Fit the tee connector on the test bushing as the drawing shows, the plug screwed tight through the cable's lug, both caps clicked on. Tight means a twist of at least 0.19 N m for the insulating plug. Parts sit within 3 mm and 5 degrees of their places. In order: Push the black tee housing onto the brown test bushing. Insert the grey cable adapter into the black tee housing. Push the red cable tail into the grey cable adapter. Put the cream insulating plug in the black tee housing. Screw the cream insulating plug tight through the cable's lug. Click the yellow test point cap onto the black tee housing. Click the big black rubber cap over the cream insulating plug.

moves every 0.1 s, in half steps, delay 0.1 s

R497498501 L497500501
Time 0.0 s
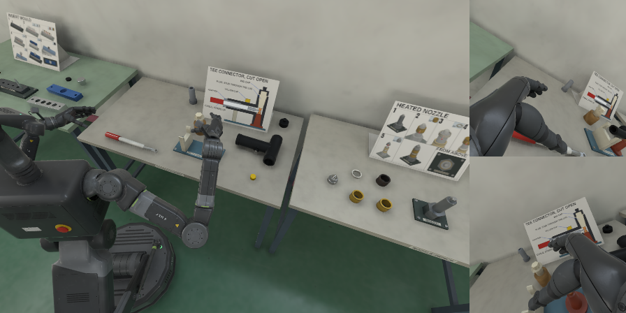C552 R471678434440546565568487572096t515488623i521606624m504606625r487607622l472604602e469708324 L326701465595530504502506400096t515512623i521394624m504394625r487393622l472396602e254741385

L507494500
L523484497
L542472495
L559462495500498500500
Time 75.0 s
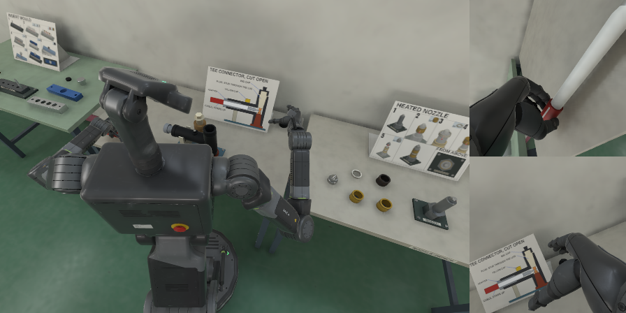C552 R555669439447545572576487564096t515488623i521606624m504606625r487607622l472604602e559696324 L341736473454587517464499407023t517473624i520435626m504435625r488440621l473438610e335679368

L512444546490500494500t500472490i500518494
L525474577487500499500
L532488588483500502500
L531484583480500502500
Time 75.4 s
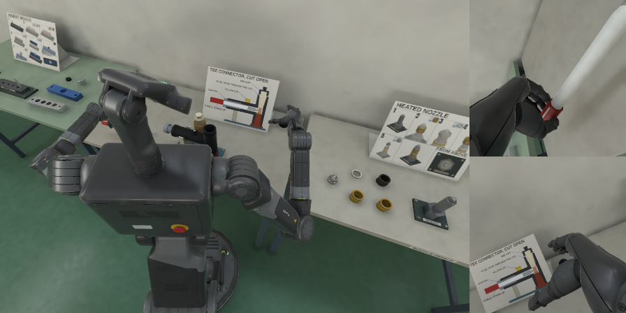C552 R555669439447545572576487564096t515488623i521606624m504606625r487607622l472604602e559696324 L343725482457590511464494407023t517473624i521435626m504435625r488440621l473438610e339675379

L529482561483500502500
L525480537487500502500t499472490
L512486516
L502492504499500502500
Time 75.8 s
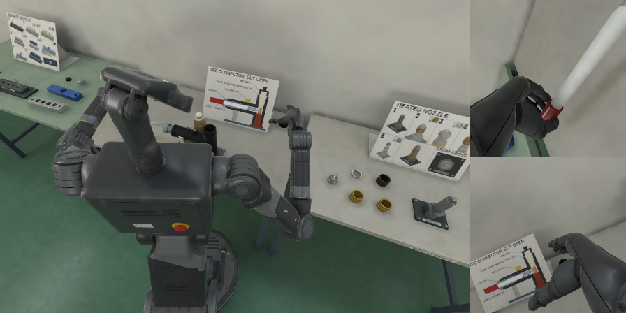C552 R556669440447546572576487564096t515488623i521606624m504606625r487607622l472604602e559696324 L349722495455589499465481408023t517473624i521435626m504435625r488440621l473438610e353670397

hold
L499498497
L499498497499502497500t498472490r500503499
L500496496497506498500
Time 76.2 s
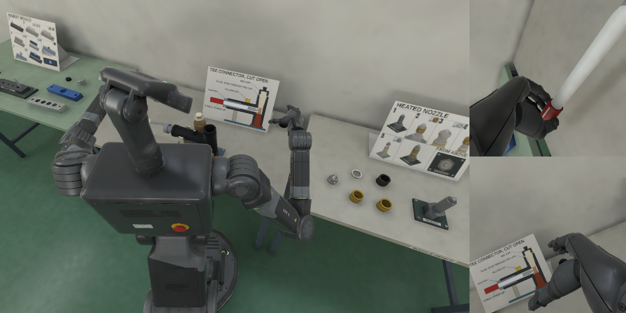C552 R555669439447545572576487564096t515488623i521606624m504606625r487607622l472604602e559696324 L349721496454589499465481408023t517473624i521435626m504435625r488440621l473438610e354669398

L500494496497508498500
L500494496497510498500
L500496496496510500500
L500496496
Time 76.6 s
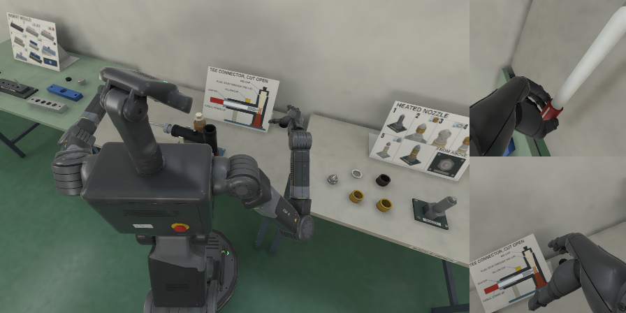C552 R556669439447546572576487564096t515488623i521606624m504606625r487607622l472604602e559696324 L349721495455589499460479411023t516473624i521435626m504435625r488440621l473438610e354669398

L501496498498502499500
hold
L501496498
hold
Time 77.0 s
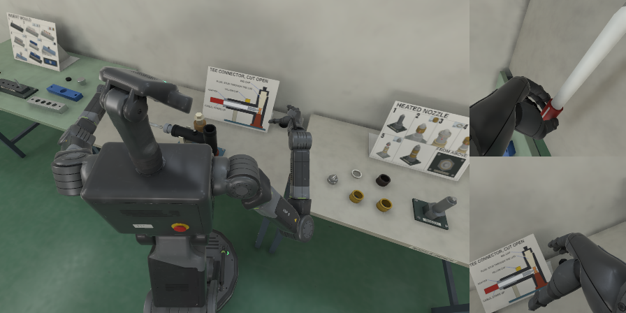C552 R555669439447546572576487564096t515488623i521606624m504606625r487607622l472604602e559696324 L349721495455589499457477412023t516473624i521435626m504435625r488440621l473438610e354669399

L507496495498498499500t497472490m501506498r500503499
L516496493500496500500
L521496491500498500500
L520496489
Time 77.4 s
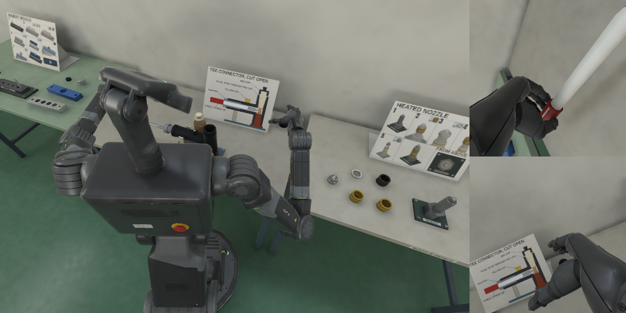C552 R555669439447546572576487564096t515488623i521606624m504606625r487607622l472604602e559696324 L351721495455589498459477412023t515473624i521435626m504434625r487439621l473438610e354669398

L520496489
L519496490
L521496491
L522496490
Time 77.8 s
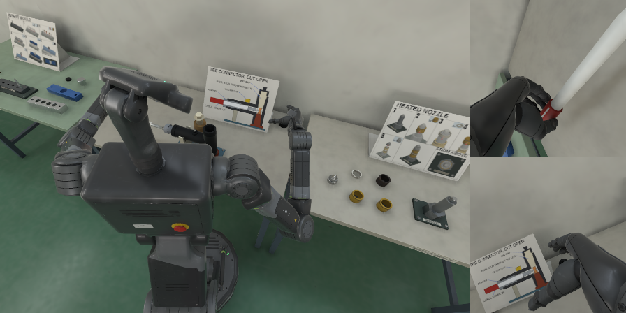C552 R555669439447546572576487564096t515488623i521606624m504606625r487607622l472604602e559696324 L355721493454589498459477412023t514473624i521435626m505434625r487439621l473438610e353671397

L522496490
L518496492
L513496494
hold
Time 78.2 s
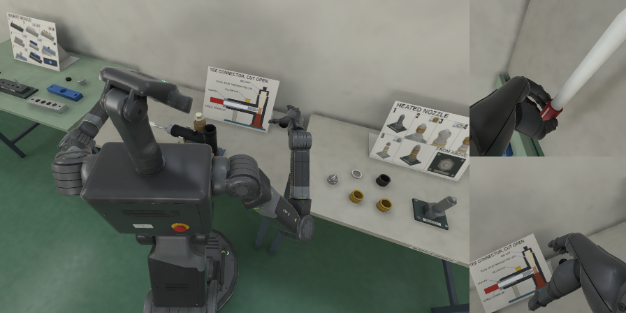C552 R555669439447546572576487564096t515488623i521606624m504606625r487607622l472604602e559696324 L359721491454589498459477412023t514473624i521435626m505434625r487439621l473438610e353672396

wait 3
Lt500473490m500507498
L499494497
hold
hold
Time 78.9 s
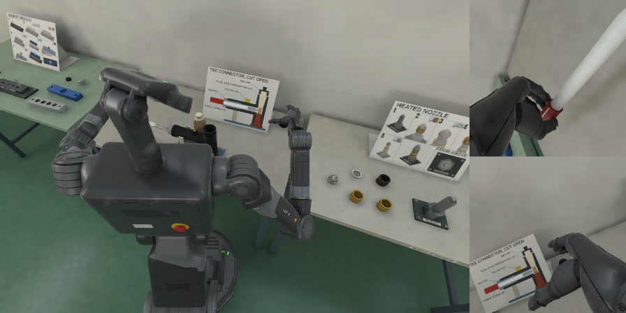C552 R555669439447546572576487564096t515488623i521606624m504606625r487607622l472604602e559696324 L360721491455589498459477412023t515473624i521435626m504434625r487439621l473438610e353672396

hold
L489496503
L477496508
L471496511
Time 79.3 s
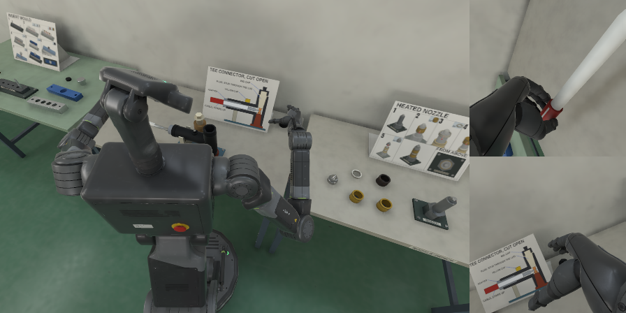C552 R556669439447545572576487564096t515488623i521606624m504606625r487607622l472604602e559696324 L358721491455589498459477412023t515473624i521435626m504434625r487439621l473438610e353672396

L469498510
L472498509
L474496508
L485496505
